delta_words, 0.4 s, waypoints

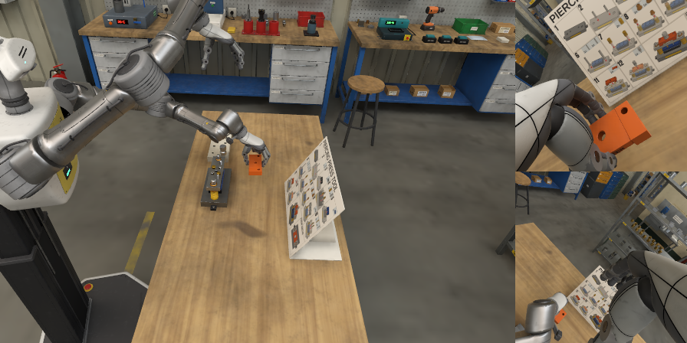R -108 458 1139, 0 100 0, 97 0 24, 104, tips 9 -10 133, 25 112 135, 7 113 135, -11 113 131. L 21 914 1191, 1 100 0, -100 1 -2, 50, tips 13 -19 134, 26 -84 135, 7 -85 135, -11 -46 60. Base. Camera 1031, 2 63 78, 100 -3 0

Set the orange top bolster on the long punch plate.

R right 1 down 1 tipaway 0t500500500 L left 87 up 50 near 27 cw 2 tipleft 1 close 15t504458486i498523495m499522493r500500500
